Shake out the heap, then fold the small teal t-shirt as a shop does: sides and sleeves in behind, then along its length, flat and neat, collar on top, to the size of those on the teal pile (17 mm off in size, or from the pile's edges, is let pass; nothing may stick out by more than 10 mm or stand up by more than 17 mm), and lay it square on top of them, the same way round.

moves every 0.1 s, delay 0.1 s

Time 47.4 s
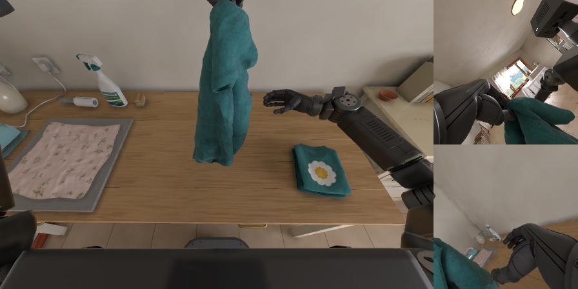C555 R545583346407515468467500595050t512508605i518571605m504570605r490571602l477572592e615581267 L506518324556576467434565539000t514470606i518458606m503459607r490462602l477461592e420512295 E500554

L498499498
hold
hold
hold
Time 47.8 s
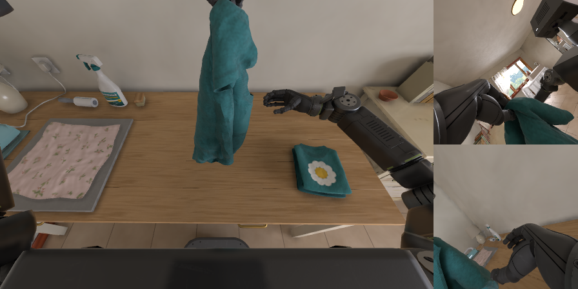C555 R545583346407515468467500595050t512508605i518571605m504570605r490571602l477572592e615581267 L506518324556576467434565539000t514470606i518458606m503459607r490462602l477461592e420512295 E500554

hold
hold
hold
hold
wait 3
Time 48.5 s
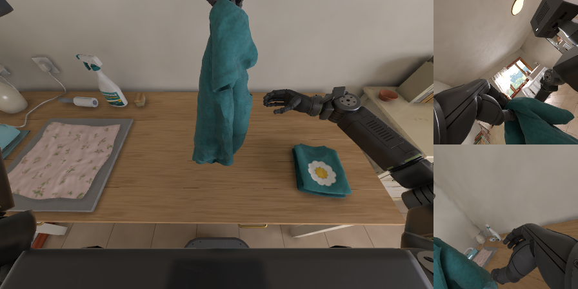C555 R545583346407515468467500595050t512508605i518571605m504570605r490571602l477572592e615581267 L506518324556576467434565539000t514470606i518458606m503459607r490462602l477461592e420512295 E500554

hold
hold
hold
hold
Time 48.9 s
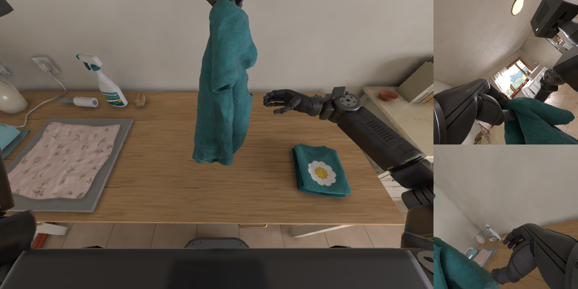C555 R545583346407515468467500595050t512508605i518571605m504570605r490571602l477572592e615581267 L506518324556576467434565539000t514470606i518458606m503459607r490462602l477461592e420512295 E500554

hold
hold
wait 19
R496497493500499500500
R493495487500497500500
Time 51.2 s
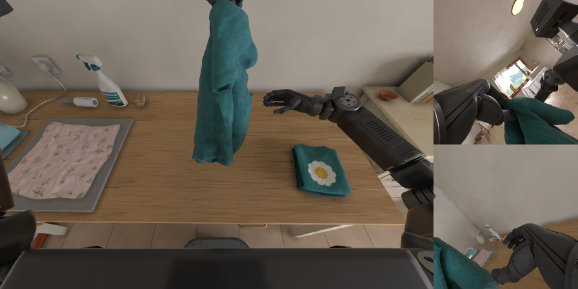C555 R545583346407515468467500595050t512508605i518571605m504570605r490571602l477572592e615581267 L506518324556576467434565539000t514470606i518458606m503459607r490462602l477461592e420512295 E500554

R490494481500496500500e505495495
R488493477500495500500e505494495
R485493474500494500500e504495496
R482494472500493500500e503497495
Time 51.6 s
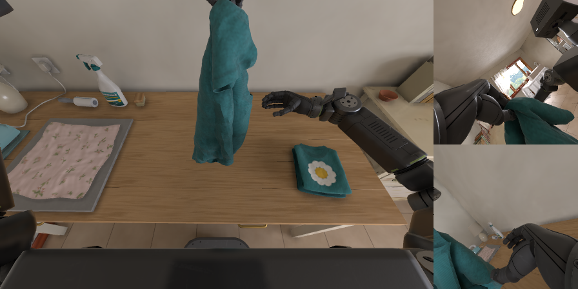C555 R542582341408515464464500593050t512508605i518571605m504570605r490571602l477572592e617580265 L506518324556576467434565539000t514470606i518458606m503459607r490462602l477461592e420512295 E500554

R479495472500492500500e502499497
R477495472500491500500
R475496473500491500500
R474497475500492500500
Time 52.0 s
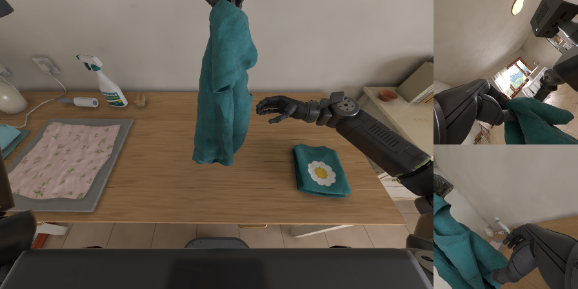C555 R536580332411515457456500590050t512508605i518571605m504570605r490571602l477572592e618579263 L506518324556576467434565539000t514470606i518458606m503459607r490462602l477461592e420512295 E500554

R473500477
R473501478
R474502481
R475503484
